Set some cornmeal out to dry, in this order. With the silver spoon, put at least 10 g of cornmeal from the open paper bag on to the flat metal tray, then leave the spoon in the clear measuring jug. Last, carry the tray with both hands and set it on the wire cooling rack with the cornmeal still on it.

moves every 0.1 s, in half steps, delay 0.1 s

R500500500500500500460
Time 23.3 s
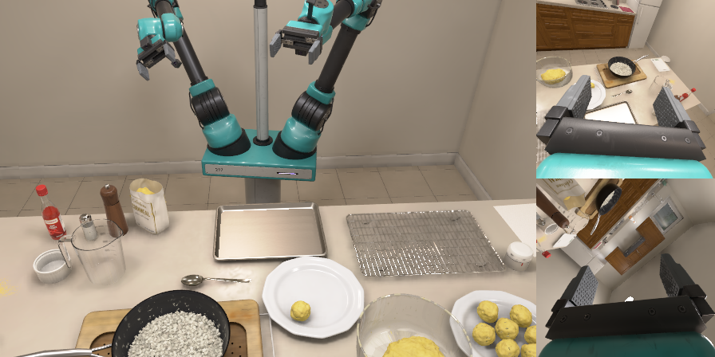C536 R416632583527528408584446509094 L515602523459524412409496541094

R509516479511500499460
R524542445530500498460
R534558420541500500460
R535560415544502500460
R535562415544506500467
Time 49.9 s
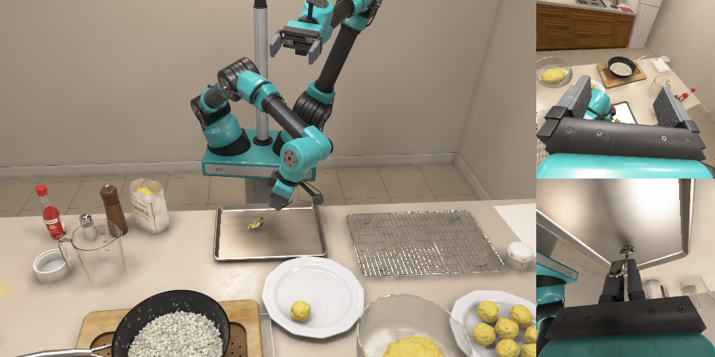C536 R506704502472595511471503404009 L515602523459524412409496541094

R489482507489500463500
R488484506489500463500
R486486504490500464500
R485488506490500464500
R485488506489500466500
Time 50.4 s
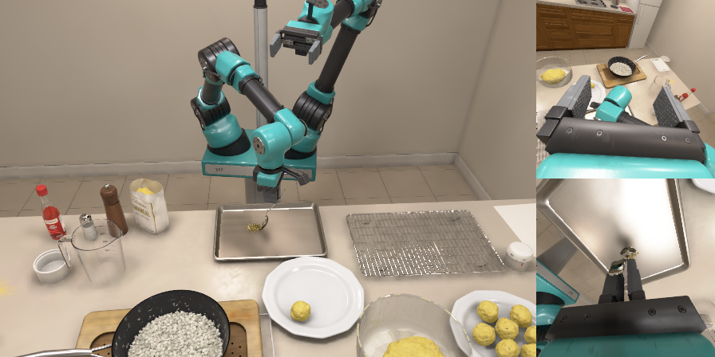C536 R503700503505600501471503404009 L515602523459524412409496541094

R482490506489500466500
R482494506490500464500
R481494508489500466500
R485496506491500472500
R489498504495500481500
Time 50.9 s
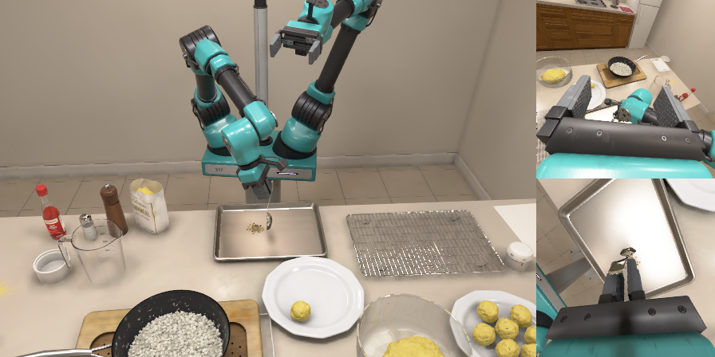C536 R498698505537592491472502404009 L515602523459524412409496541094

R495500503499498489500
hold
R500500500500500500500
hold
R498500499
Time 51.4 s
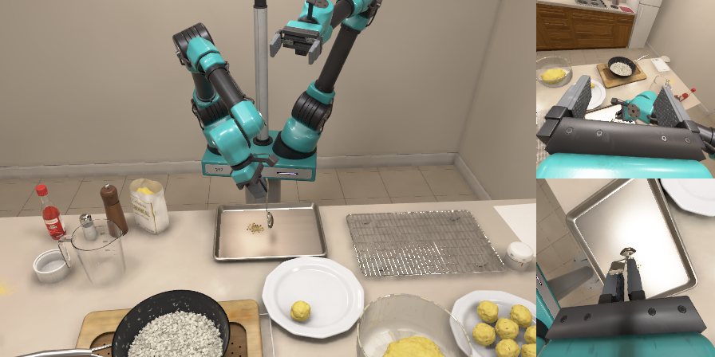C536 R497697506546588489473503404009 L515602523459524412409496541094

R497494495501498508500
R494490488502494517500
R494488482503490525500
R490488477503488531500
R492492475504488534500
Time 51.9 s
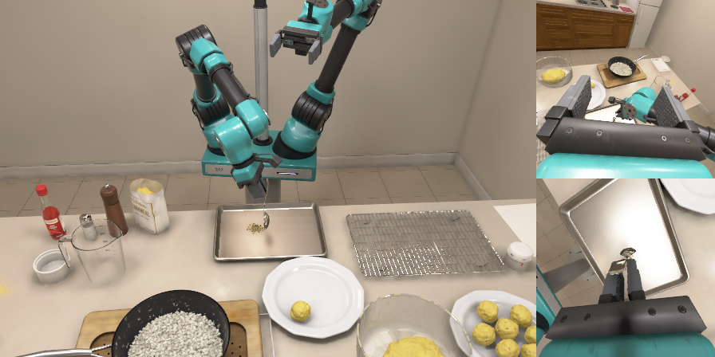C536 R495696503536593492477501403009 L515602523460524412409496541094

R490498474505488535500
R490506474505488535500
R489510476504488537500
R492512475504488537500
R493512477505486535500
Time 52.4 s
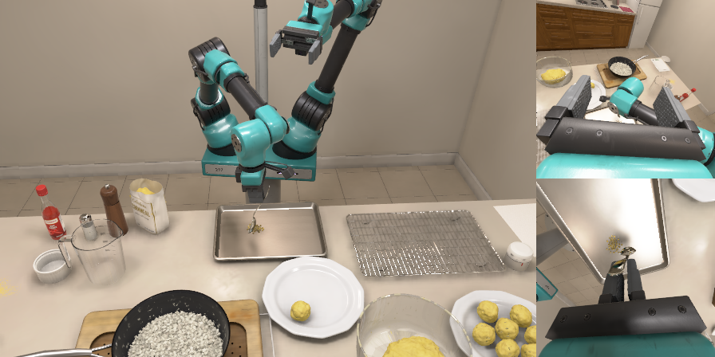C536 R492696496501600499489500401009 L515602523460524412409496541094

R496516476505488532500
R502520478503490531500
R521534484502492522500
R539546490501494511500
R547556496501498506500
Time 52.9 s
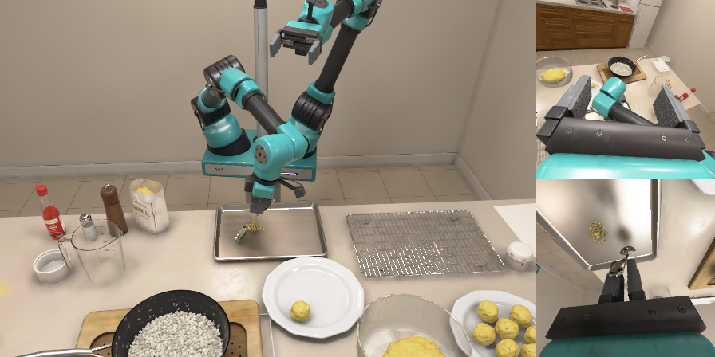C536 R493701491477597502498502400009 L515602523460524412409496541094

R548560500
R544560500
R537554499
R527550501
R519544502
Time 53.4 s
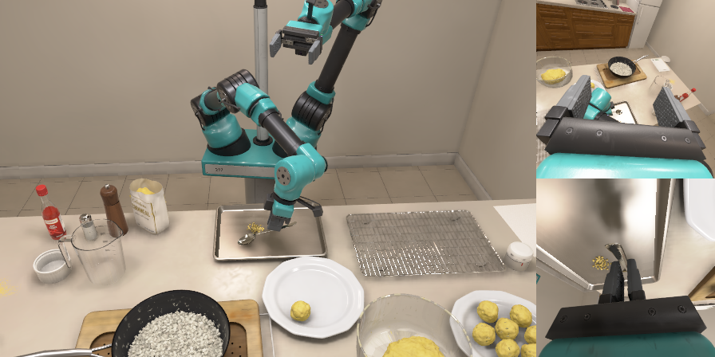C536 R505716490474596502499502400009 L515602523460524412409496541094

R513544500
R510538500
R507530501
R506522499
hold
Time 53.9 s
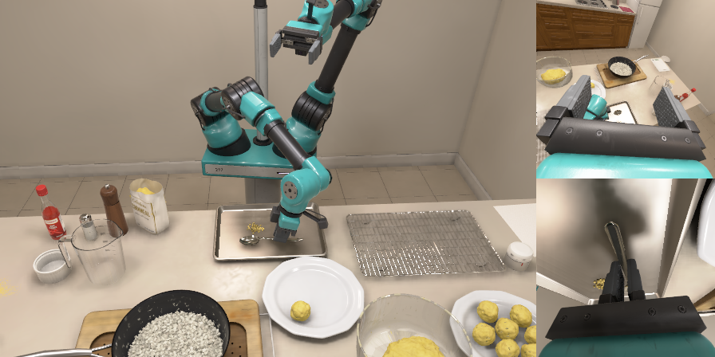C536 R509727490474596502499502400009 L515602523459524412409496541094

hold
R500500500
hold
R500500500500500500517
hold
hold
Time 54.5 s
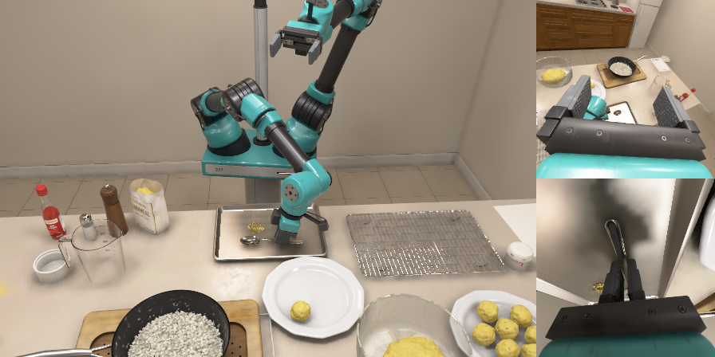C536 R509728490474597502499502400011 L515602523459524412409496541094

hold
hold
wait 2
R503500500498498499500
R506500499
R508502499497498500500
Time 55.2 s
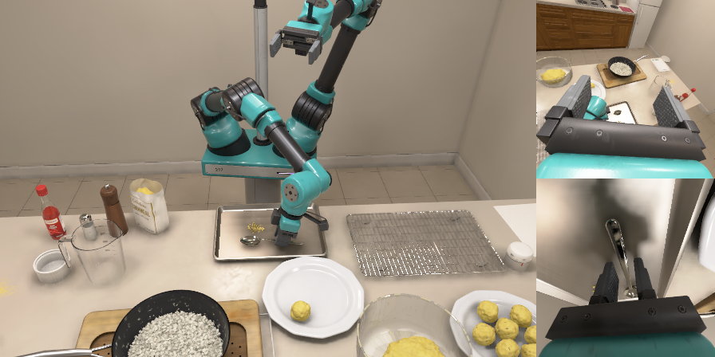C536 R510728490475597501500501400026 L515602523459524412409496541094

R508506499
R504508501
R500512500
R500512500
R500500500
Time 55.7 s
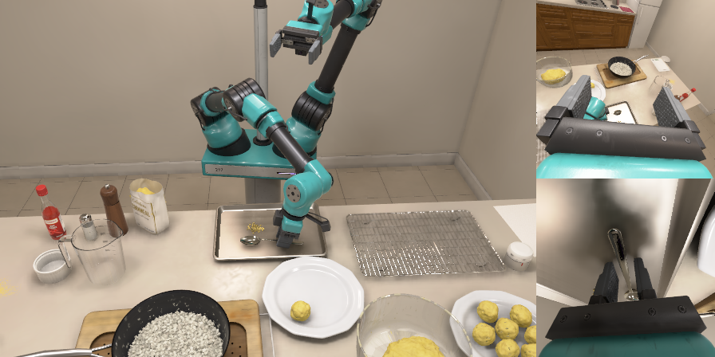C536 R511730490474597500500500400026 L515602523459524412409496541094

hold
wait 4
R500500500500500500474
hold
hold
hold
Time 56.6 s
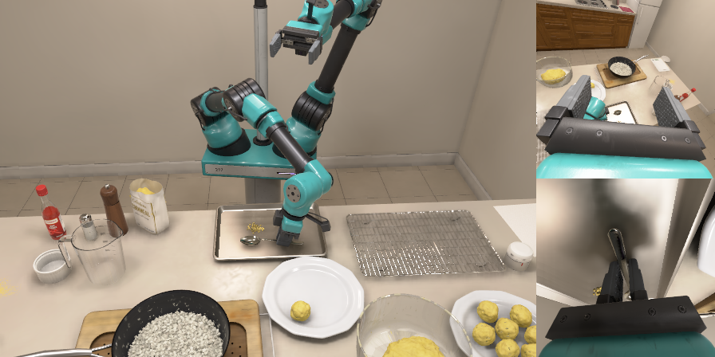C536 R511729490474597500500500400011 L515602523459524412409496541094

hold
hold
R500480500
R498458499
R491432498498504496500
R480416496495510493500
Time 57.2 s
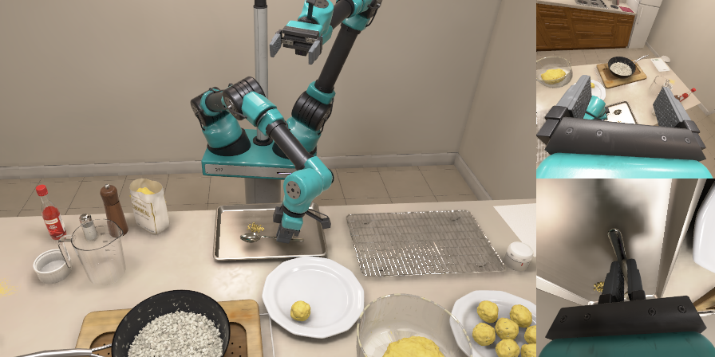C536 R511725490474597500501500400010 L515602523459524412409496541094

R463408495492518488500
R451412494491522482500
R444412493489524481500
R445412494489526481500
R440416495489526481500
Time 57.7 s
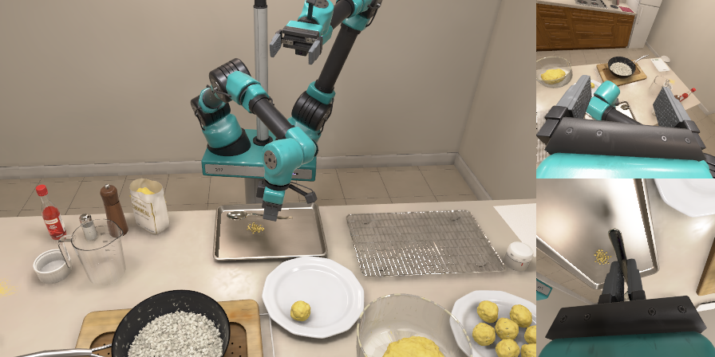C536 R501702489487599496484494402010 L515602523459524412409496541094

R436422497489526481500
R430430500488526480500
R422440501488526480500
R418454503489526481500
R409462504489526481500
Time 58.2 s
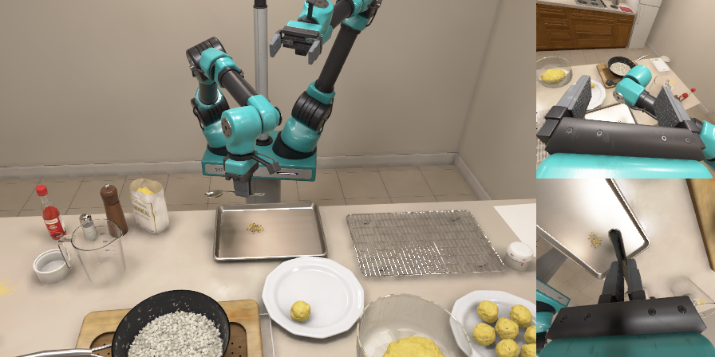C536 R482682488503599486458489410010 L515602523459524412409496541094

R403472509489524481500
R400478512489524481500
R399482514489526481500
R396482514489526481500
R395484516489526481500
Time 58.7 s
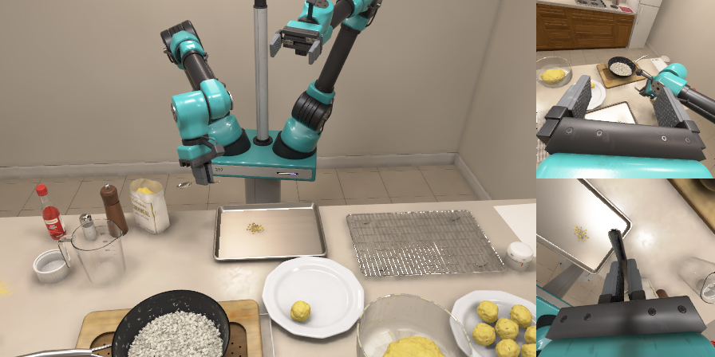C536 R456674491516595474436490424010 L515602523459524412409496541094

R394484517489526481500
R395486518489524481500
R397486520488524483500
R418488516491520485500
R442492512495514491500
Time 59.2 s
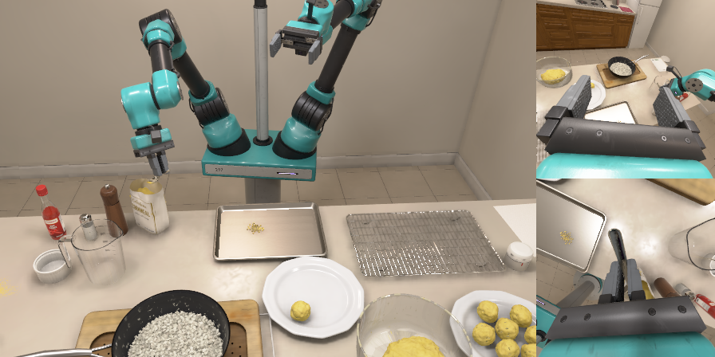C536 R428670495525588459418496442010 L515602523459524412409496541094

R469496506498508496500
hold
R501502498500500500500
hold
R502502501498500499500
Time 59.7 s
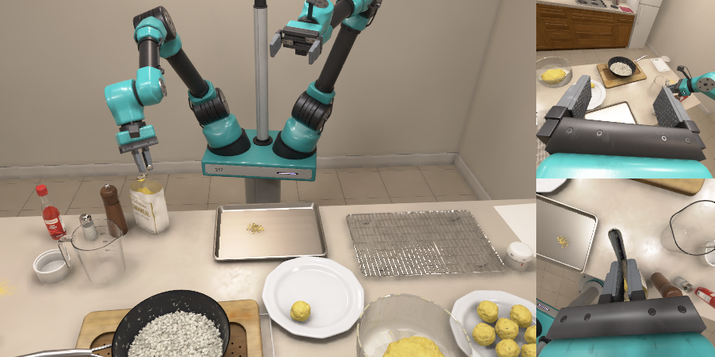C536 R420669497526586455414499448010 L515602523459524412409496541094

R498508506493500497500
R495518509486500492500
R490528515477498487500
R486538520471498482500
R485548521469500481500
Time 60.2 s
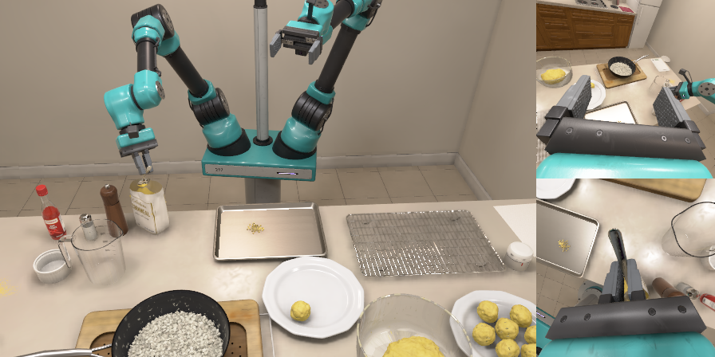C536 R419673499531579447415499448010 L515602523459524412409496541094

R486552520473500483500
R488556518479500488500
R488560518482500491500
R492558517488500493500
R492552514
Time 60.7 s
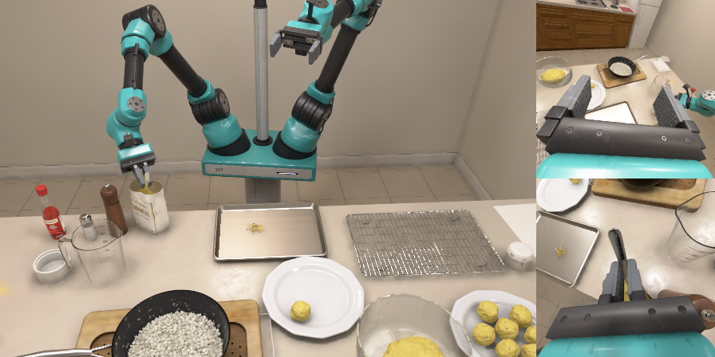C536 R416688504541559430414499449010 L515602523459524412409496541094

R494538511507498503500
R492524509520498511500
R499506502526500516500
R506490492527500517500
R513482484527500517500
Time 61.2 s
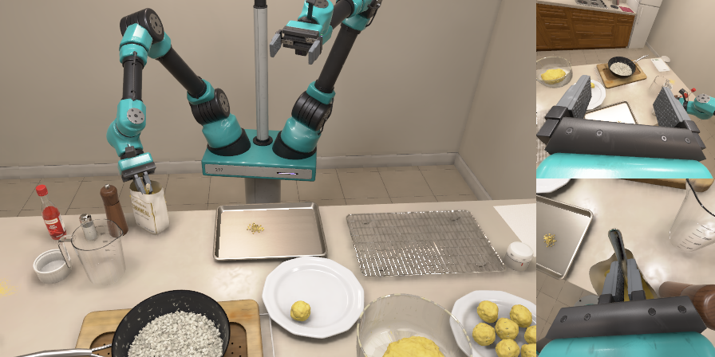C536 R414696506538567436415499448010 L515602523459524412409496541094

R515486479529502518500
R516490474532502521500
R516490474534502522500
R517488475532502521500
R517490475533500519500
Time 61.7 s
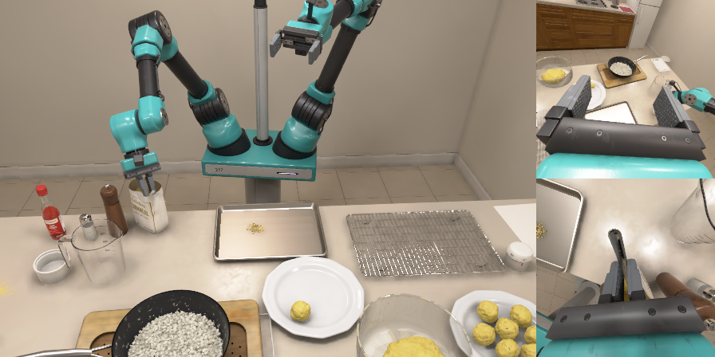C536 R417693501524588459415499448010 L515602523460524412409496541094

R516494477533500519500
R516496477533500519500
R513492477532500521500
R516482474534500522500
R516472474532500518500
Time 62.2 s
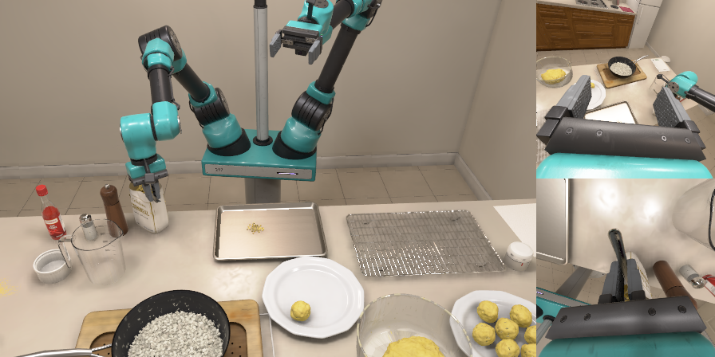C536 R421691494506599489415500448010 L515602523460524412409496541094

R513472477526500513500
R507478485517500511500
R503490493508500506500
hold
hold
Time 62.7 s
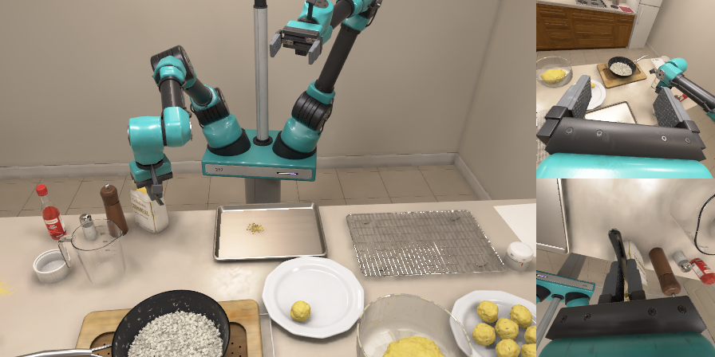C536 R424684490494599508415499448010 L515602523460524412409496541094

hold
hold
hold
R520504498507500503500
R541508494514500508500
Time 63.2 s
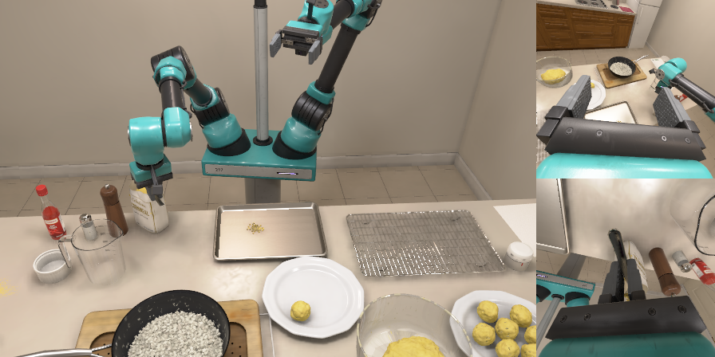C536 R424685490494599509415500448010 L515602523459524412409496541094

R569516491517498511500
R586520492518494509500
R603526493510488503500
R605530494501484498500
R611530497495480496500
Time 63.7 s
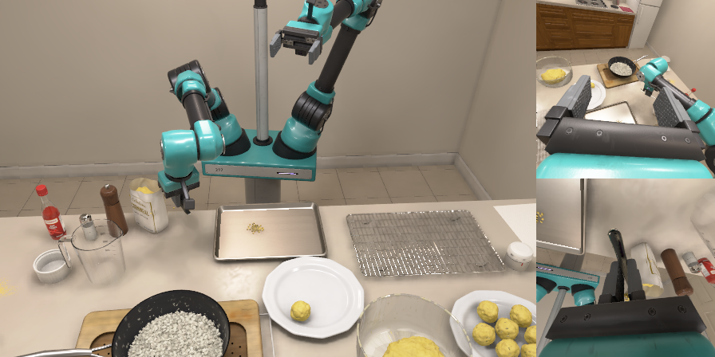C536 R443689488487597520417500444010 L515602523460524412409496541094

R608532497495480496500
R607530499497480495500
R605530497495482493500
R609530498494482495500
R607530499495480496500
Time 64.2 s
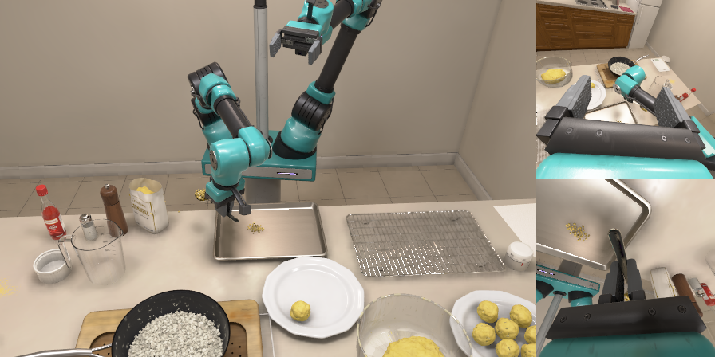C536 R473697487488598514429501430010 L515602523460524412409496541094

R604530499497480495500
R605530500495480493500
R602528500494482495500
R600528501494482495500
R587522501495484491500
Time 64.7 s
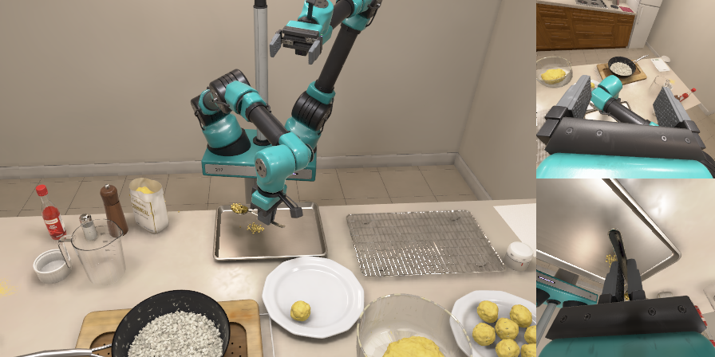C536 R502706487490599507443500418010 L515602523460524412409496541094

R571514501491486485500
R546498501486492479500
R526488503483496473500
R509480502481498469500
R500478503482500468500
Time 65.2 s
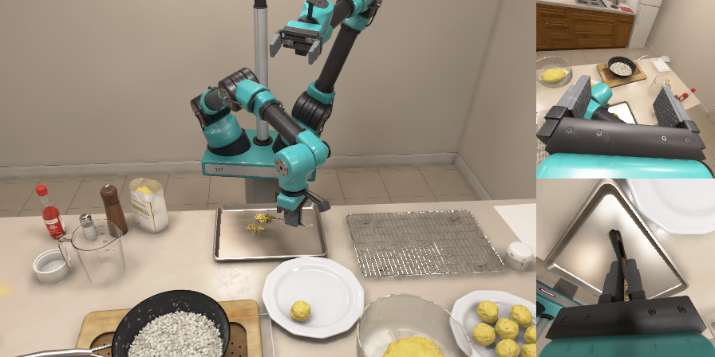C536 R519708487505600496452499412010 L515602523459524412409496541094

R495476503482500465500
R493478505482500465500
R491478508481500467500
R491480508482500468500
R488482508482500468500
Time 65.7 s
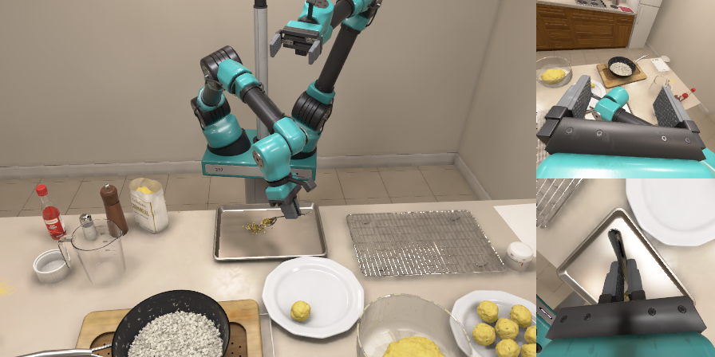C536 R518702489538590478452499412010 L515602523459524412409496541094

R488484508482500468500
R486486512482500468500
R486488512482498468500
R484490513482498468500
R484494513484498469500
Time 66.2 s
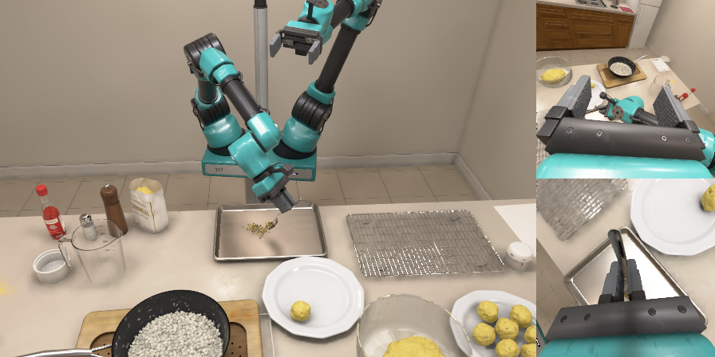C536 R515698491561571465452498413010 L515602523459524412409496541094

R487496510486500473500
R491496505491500480500
R495498503494498488500
hold
hold
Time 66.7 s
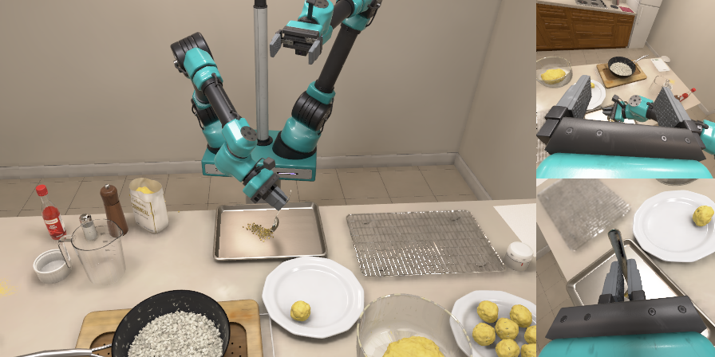C536 R512697494574552458451499413010 L515602523459524412409496541094

hold
hold
hold
hold
R497470500
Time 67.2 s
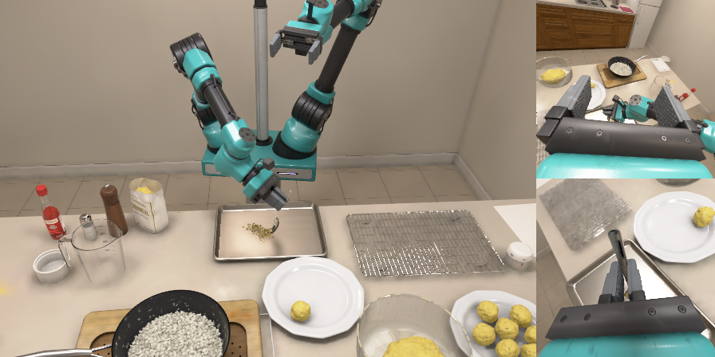C536 R512697494575551458452499412010 L515602523459524412409496541094

R492442501502502501500
R472426500503506505500
R449426500507512508500
R433426500508514509500
R426430499510516510500
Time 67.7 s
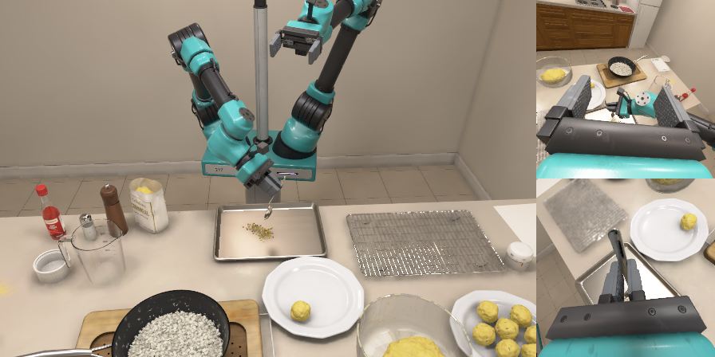C536 R504681494570556456447500415010 L515602523459524412409496541094

R422440501510516510500
R419448502510516510500
R415460501511516512500
R408470503511516512500
R402484503510516510500
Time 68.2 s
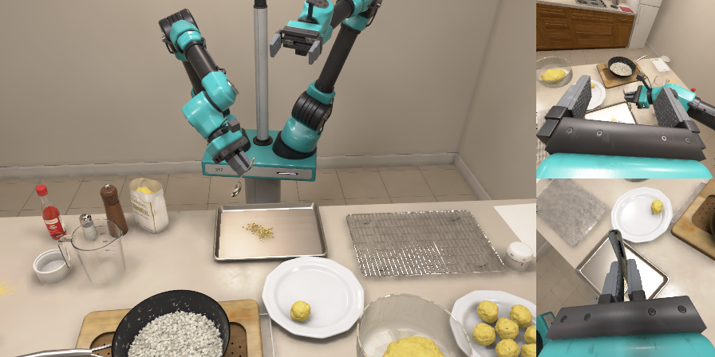C536 R484668494559566453436502423010 L515602523459524412409496541094

R398494505510516510500
R395502506510516510500
R394508504511516512500
R393510506511514512500
R393508506510514510500
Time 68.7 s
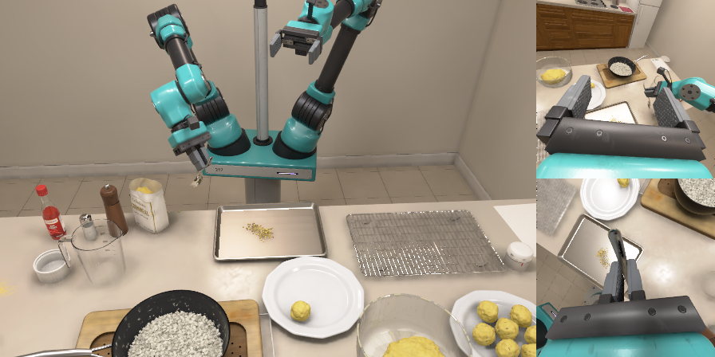C536 R456666495545576452425502434010 L515602523459524412409496541094

R393508506510516510500
R393510506511516512500
R394510507511516512500
R398512508508514509500
R434522511493508497500
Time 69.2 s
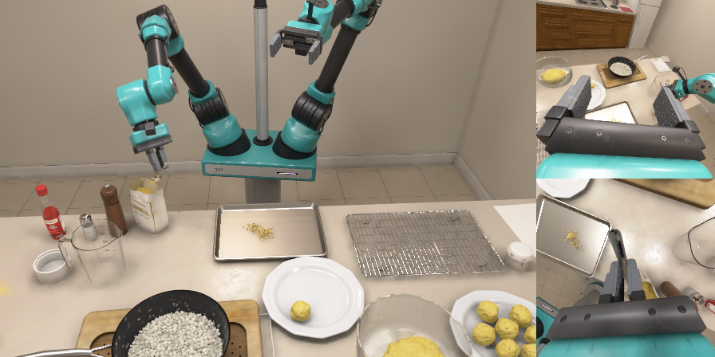C536 R427669497530584455417500445010 L515602523459524412409496541094

R470534515477502487500
R486540520470500483500
R488544521470500483500
R487548523474500484500
R488554518479500485500
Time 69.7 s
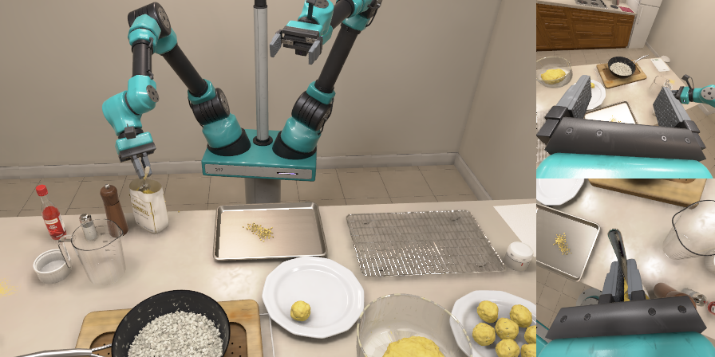C536 R417678501536570439415499448010 L515602523459524412409496541094

R489558517482500488500
R492562517485500490500
R492552514494498498500
R491542511505498504500
R495524509517500508500
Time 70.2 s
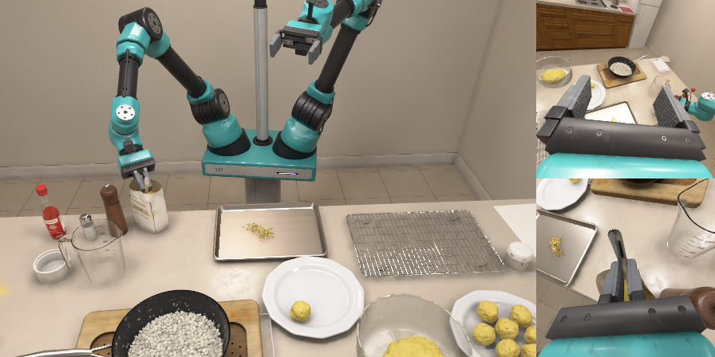C536 R414693506542556429414499449010 L515602523459524412409496541094

R498512506523500513500
R504498495526500516500
R510486485527500517500
R515480479529500518500
R514486476531502519500
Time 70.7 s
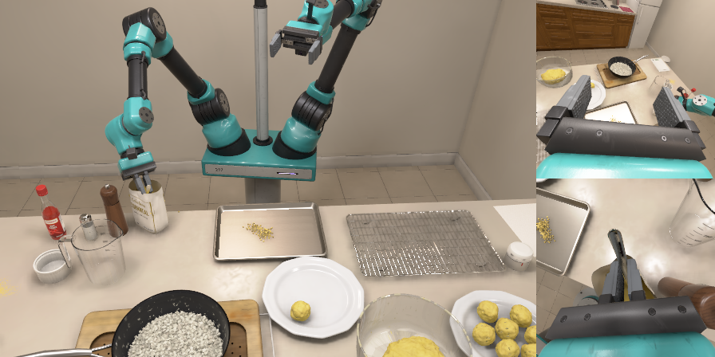C536 R415695505534576445415500447010 L515602523460524412409496541094

R516490474531502519500
R517490475531500519500
R516490477531500519500
R515492479531500519500
R515494479531500519500
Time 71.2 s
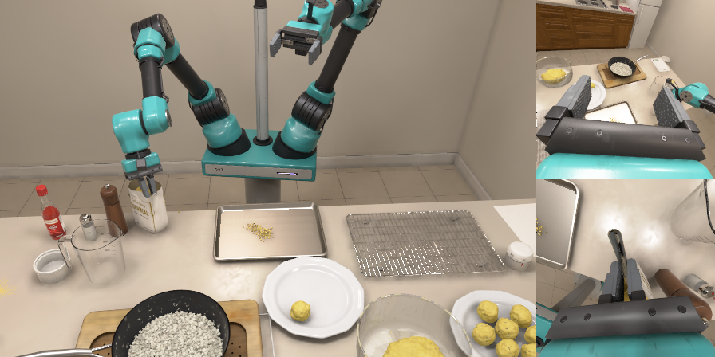C536 R418692499519592467415500448010 L515602523460524412409496541094

R516496477532500518500
R515490479532502518500
R516480474532500521500
R513472474529500518500
R511474480523500513500
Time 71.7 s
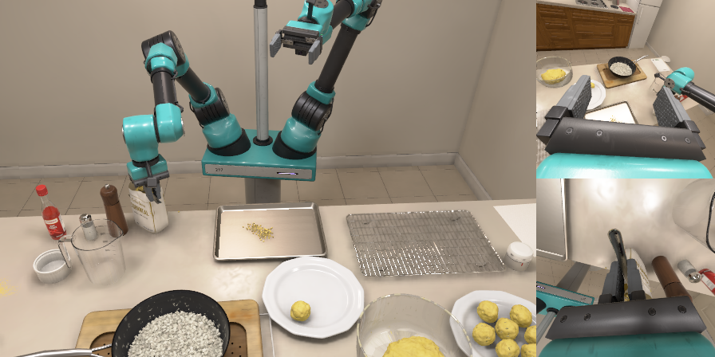C536 R422688492500600499415500448010 L515602523460524412409496541094

R506480489514500508500
hold
R501498498
hold
hold
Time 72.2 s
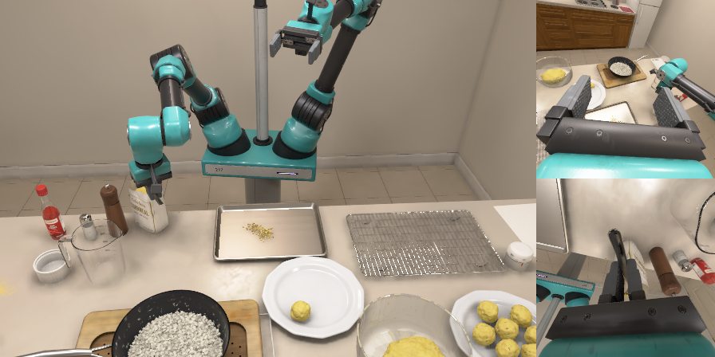C536 R424684490495600508415500448010 L515602523459524412409496541094

hold
hold
R514504496507500503500
R532506492512500507500
R555514486517498511500
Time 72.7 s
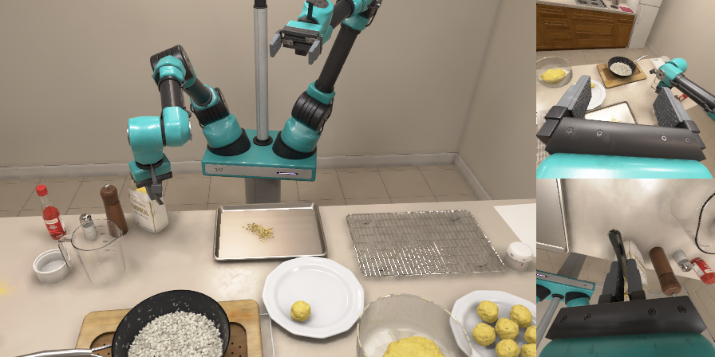C536 R426685489493599511415500448010 L515602523459524412409496541094

R571518485517496511500
R588528483513490506500
R591528486504484501500
R595532487498480496500
R596532490494478495500
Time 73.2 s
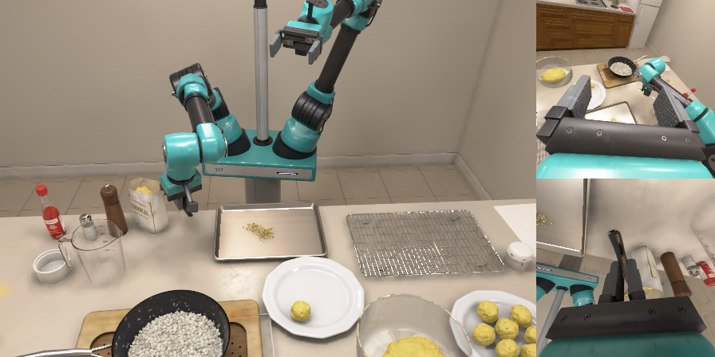C536 R444690486486597520419500442010 L515602523460524412409496541094

R594534491494480495500
R596534490497480495500
R593532490497480495500
R594532491494478495500
R593532493494478495500
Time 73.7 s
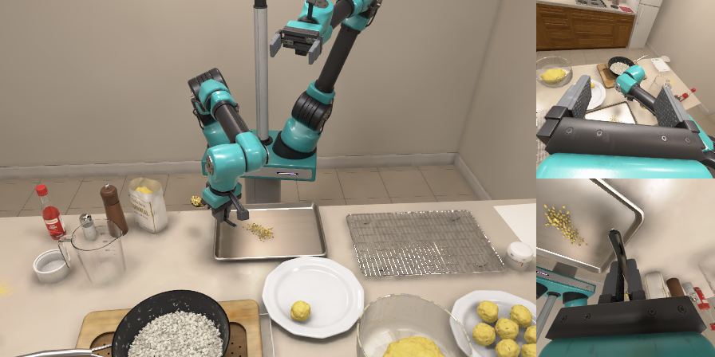C536 R471699483488598513432501427010 L515602523460524412409496541094

R592534492495480493500
R590534493495480493500
R587532493495480496500
R571524495497484497500
R548516498497488497500
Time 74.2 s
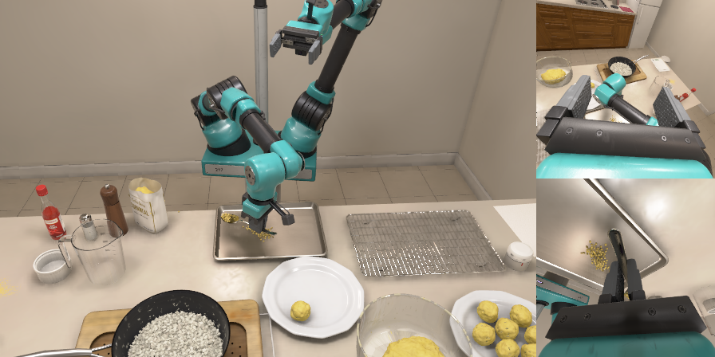C536 R495708481490599506448500415010 L515602523460524412409496541094

R521508499
hold
hold
hold
hold
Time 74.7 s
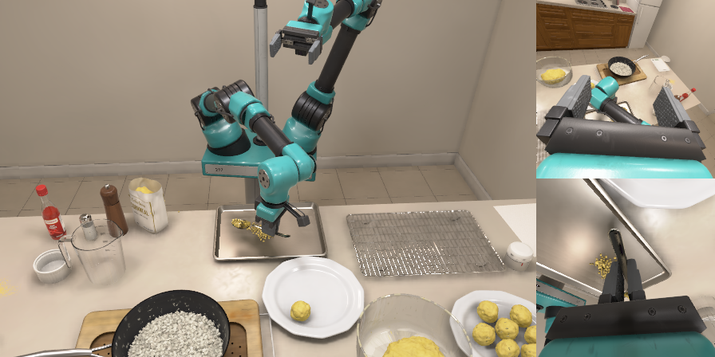C536 R502711481491600504452499412010 L515602523459524412409496541094

hold
R501494498498500493500
R503490500491500485500
R502484501488500477500
R502478501484500472500
